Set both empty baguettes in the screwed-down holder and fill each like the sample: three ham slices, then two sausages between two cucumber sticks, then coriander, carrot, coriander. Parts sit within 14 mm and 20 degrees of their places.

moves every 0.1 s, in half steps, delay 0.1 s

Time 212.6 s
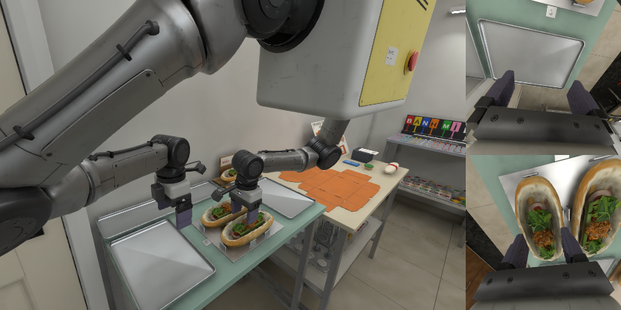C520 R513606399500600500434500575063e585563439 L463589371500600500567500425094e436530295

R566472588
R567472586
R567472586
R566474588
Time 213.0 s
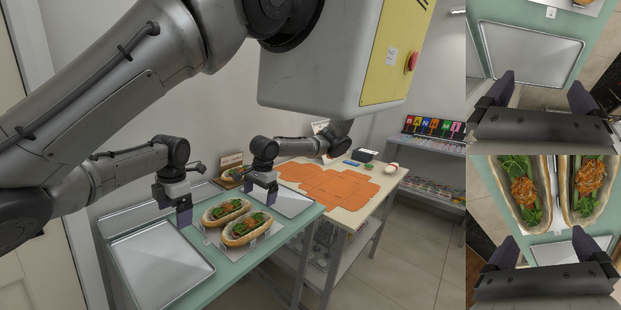C520 R527599418500600500434500575094e600556454 L463589371500600500567500425094e436530295

R564474587
R563472584
R561474580
R557476575
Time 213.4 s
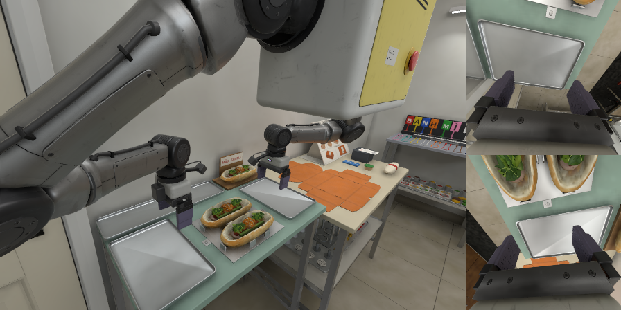C520 R541593436500600500434500575094e617543466 L463589371500600500567500425094e436530295

R547480562
R534486544
R519494523
hold
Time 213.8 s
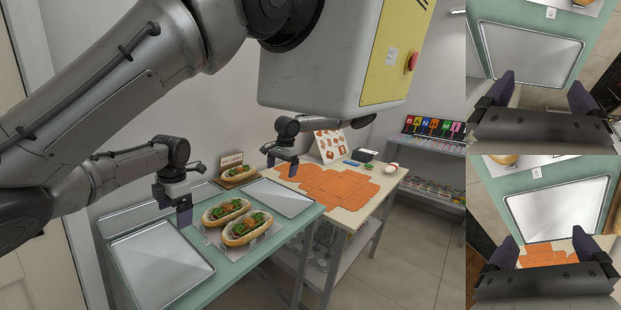C520 R551589449500600500434500575094e629531473 L463589371500600500567500425094e436530295

hold
hold
R500500500
hold
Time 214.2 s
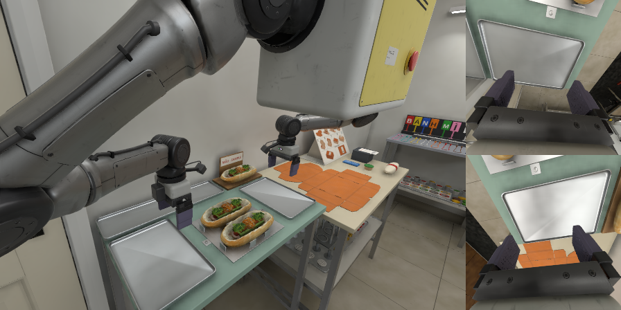C520 R552589450500600500434500575094e629530473 L463589371500600500567500425094e436530295

hold
hold
hold
hold
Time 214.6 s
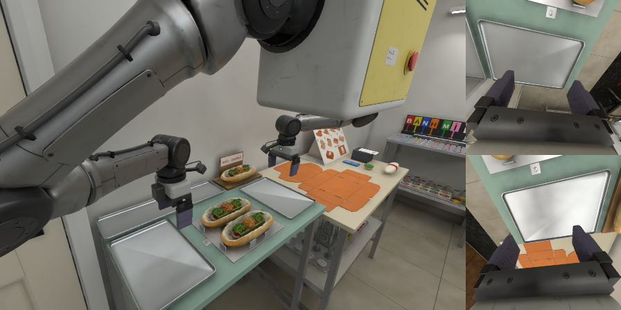C520 R552589450500600500434500575094e629530473 L463589371500600500567500425094e436530295

hold
hold
hold
hold
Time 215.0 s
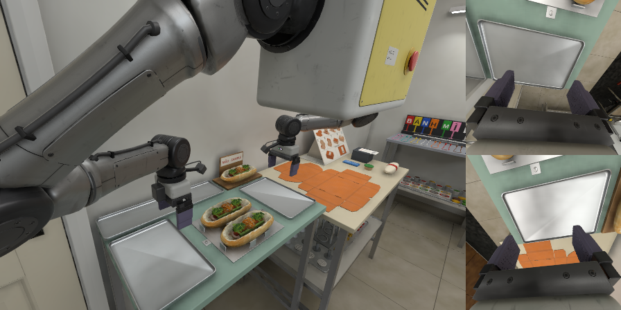C520 R552589450500600500434500575094e629530473 L463589371500600500567500425094e436530295

done
